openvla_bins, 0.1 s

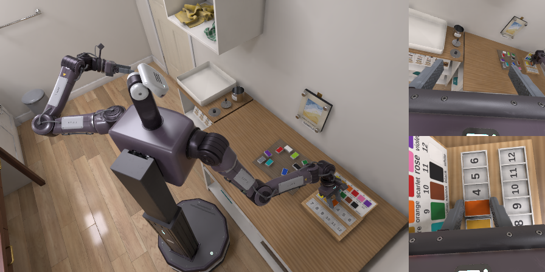R 645 329 1200, 40 85 35, -82 50 -28, 44. L -381 -338 1241, 89 5 46, 40 39 -83, 110. Base. Camera 1260, -11 -62 -78

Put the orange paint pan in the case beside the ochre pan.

129 129 129 128 128 128 137 128 128 128 128 128 128 255 128 128 128
